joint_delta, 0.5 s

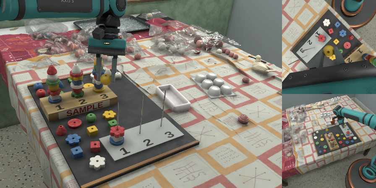R joints -36 0 100 -11 96 -34, 519 280 213, -12 -32 -94, -94 34 0, 32. Camera 337 -487 636, 31 80 -52, 94 -33 7

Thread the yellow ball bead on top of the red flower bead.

R571480541477465436494
